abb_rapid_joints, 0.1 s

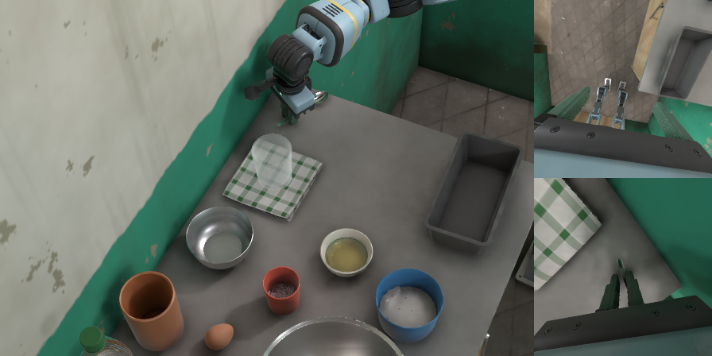R joints 69 66 -31 61 60 -100 12, 451 -676 14, -7 -10 -99, -47 -88 12, 13. L joints 141 6 -89 82 118 -97 78, 430 -32 279, 0 0 -100, 0 -100 0, 110. Torso joints 447. Camera 1504 -48 1501, -48 -33 -81, -46 88 -8
T_ROB_R: MoveAbsJ [68.8,65.9,-30.6,60.9,60.0,-100.0,11.8], vmax, fine, tool0;
T_ROB_R: g_MoveTo 13.3;
T_ROB_L: MoveAbsJ [140.6,6.1,-89.2,82.4,118.0,-97.3,78.4], vmax, fine, tool0;
T_ROB_L: g_MoveTo 110.0;
Set_torso [446.8];

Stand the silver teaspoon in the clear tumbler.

T_ROB_R: MoveAbsJ [68.5,66.0,-30.9,60.4,59.6,-99.8,11.7], vmax, fine, tool0;
T_ROB_R: g_MoveTo 0.0;
T_ROB_L: MoveAbsJ [140.7,5.9,-89.1,82.1,118.1,-97.4,78.3], vmax, fine, tool0;
